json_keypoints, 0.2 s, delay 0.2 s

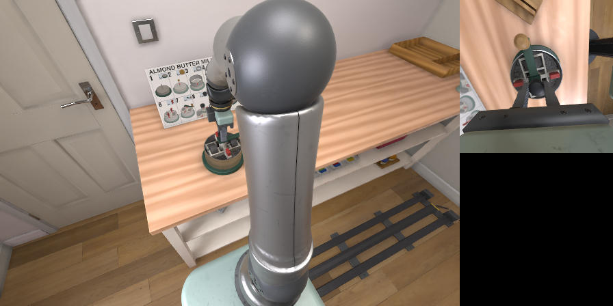R 466 -52 132, 0 0 -100, -99 13 0, 29. Camera 3 120 628, 58 -25 -77, -40 -92 0
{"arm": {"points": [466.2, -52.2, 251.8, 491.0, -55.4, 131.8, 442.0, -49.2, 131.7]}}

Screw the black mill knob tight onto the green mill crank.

{"arm": {"points": [466.4, -53.1, 251.8, 501.8, -59.2, 131.8, 430.7, -46.9, 131.8]}}
